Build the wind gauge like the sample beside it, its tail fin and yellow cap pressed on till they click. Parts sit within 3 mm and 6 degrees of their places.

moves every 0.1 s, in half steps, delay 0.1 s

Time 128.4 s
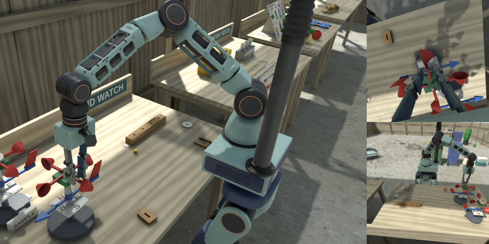C531 R441671443497600499448497414028e499568503

hold
R500492500
R501478501e504496507
R504466507
R509458519500504500500
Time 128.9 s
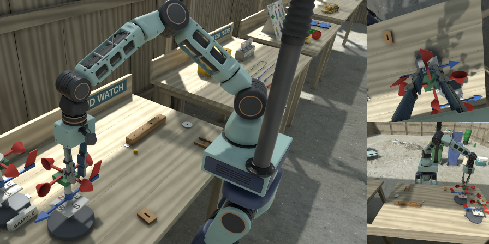C531 R441669443497600499448497414028e500567504

R521460538500510500500
R535466563500516500500
R543476587499522499500
R554486605499530499500
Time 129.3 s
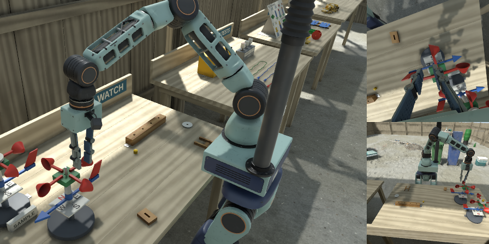C531 R446660451496600499443497418028e508560509

R557498612500534497503
R557506612500536497500
R557512612500540497509
R557516612500542497500
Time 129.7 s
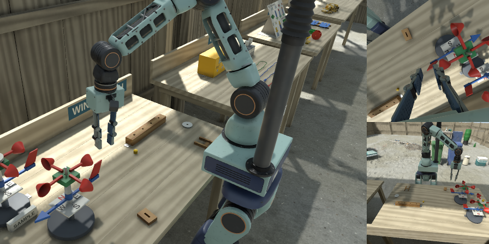C531 R458659475496600499424497435031e526548519

R557520612500546497515
R557524612499546499500
R557526612499548499521
R557526612500548497500
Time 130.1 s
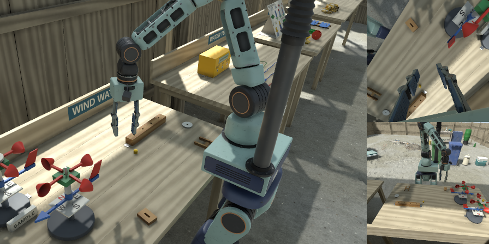C531 R470663500497600499407497465052e541542521

R556528611500548497520
R556530611500550497500
R555530609501550499512
R556532608501550499500
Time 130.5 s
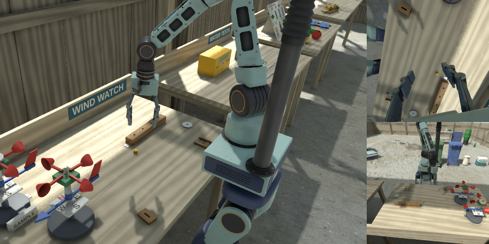C531 R483670525498600498400498502078e549540524

R558534609501550499500e515512538
R553536608501548499500
R555538609500548497500
R556538608500548497500
